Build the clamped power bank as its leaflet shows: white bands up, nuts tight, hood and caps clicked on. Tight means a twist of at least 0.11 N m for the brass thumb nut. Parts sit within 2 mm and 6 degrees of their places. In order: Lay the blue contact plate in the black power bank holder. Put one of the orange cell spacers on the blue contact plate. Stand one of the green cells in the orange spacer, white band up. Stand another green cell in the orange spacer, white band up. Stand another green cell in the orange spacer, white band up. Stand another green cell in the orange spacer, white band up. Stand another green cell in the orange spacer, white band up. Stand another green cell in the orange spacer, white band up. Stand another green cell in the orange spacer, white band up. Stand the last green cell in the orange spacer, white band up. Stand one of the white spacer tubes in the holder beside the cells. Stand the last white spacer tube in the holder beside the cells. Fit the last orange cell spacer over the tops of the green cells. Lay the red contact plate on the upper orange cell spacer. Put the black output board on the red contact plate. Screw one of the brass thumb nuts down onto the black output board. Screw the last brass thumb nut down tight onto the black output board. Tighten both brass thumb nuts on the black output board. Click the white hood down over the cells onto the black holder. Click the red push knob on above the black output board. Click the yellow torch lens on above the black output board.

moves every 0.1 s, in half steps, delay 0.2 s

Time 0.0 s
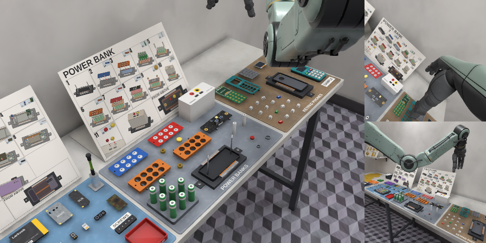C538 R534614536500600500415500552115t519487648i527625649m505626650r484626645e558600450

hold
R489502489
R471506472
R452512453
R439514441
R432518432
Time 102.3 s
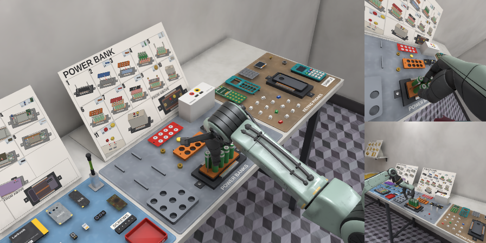C538 R519682446505600504494496600012t521535649i521579650m508553578r487551570e583638354

R500462500
R500458500t499499500i499499500m500499504r500499504
R500466500m500500507r500499506
Rm500501506r500498507
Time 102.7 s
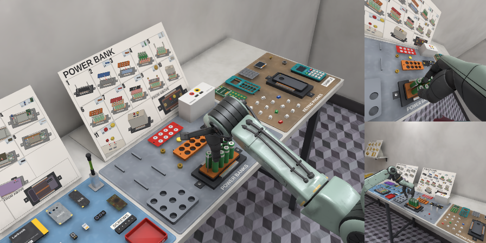C538 R519676446505600504494496600012t521535649i521579650m508553578r487551570e583638355

Rm500501505r500499506
R500500500
Rm500500503
Rt500498500i500502500
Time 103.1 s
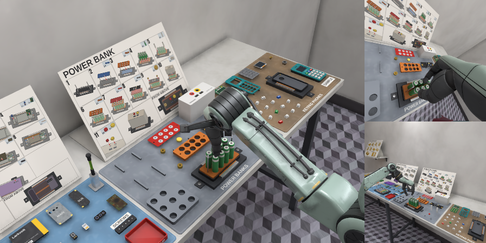C538 R519673446505600504494496600013t520534649i521579650m508553585r487549578e582638355

Rt499489502i499513502
Rt499472502i498529502m500500501
Rt500461500i499536500m500499502
Rt500465497i500532496
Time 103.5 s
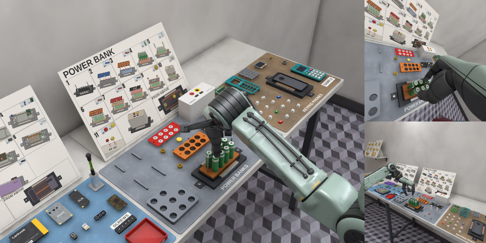C538 R519673446505600504494496600031t519523651i519593653m508553588r487549579e582638355

Rt501479496r500500501
hold
hold
hold
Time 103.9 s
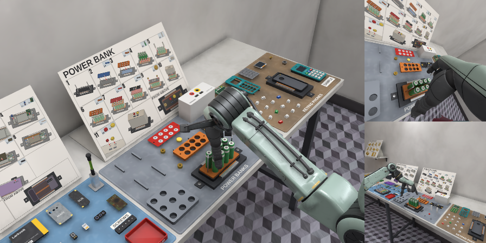C538 R519673446505600504494496600081t520488648i519624649m508552590r487549580e582638355

R505496512500494500500t500508501i500497501
R511494525498488500500t500511501i500493501
R512498531498486502500t499513501i500490501
R512506533500486502500t499511500i500490500
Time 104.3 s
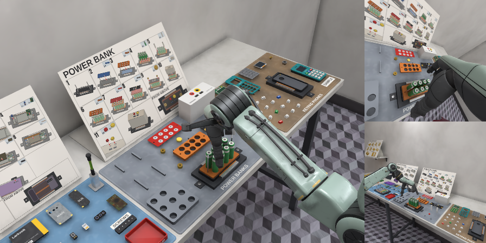C538 R521672450505600503488497599070t520497649i519619650m508552590r487549580e581638356

R514508533500486500500t500511500i500491500
R514508533500484500500t500510499i500490500
R512510531500484502500t501510493i500490498
R512510531500486502500t501511485i500489493
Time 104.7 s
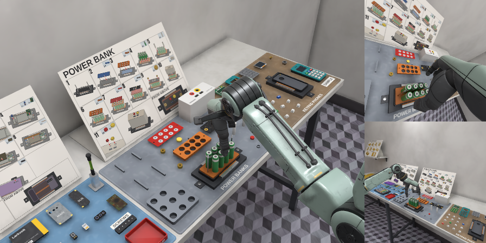C538 R523674456504600503477498597053t520508649i520608650m508552590r487549580e580638358

R514508533500486500500t502510483i501490487
R514510533500484500500i502491484
R512510531500484500500t501506494i502491488
R512508531500486502500t501507497i502491494
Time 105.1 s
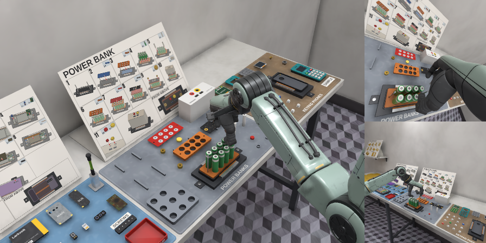C538 R526676463503600502466499594032t522522631i521592637m508552590r487549580e578638361

R512508533500486502500t500510498i501490498
R514510533500486500500i501490499
R514510533500486500500t500505500i501495500
R512508533500484500500t500504500i500496500
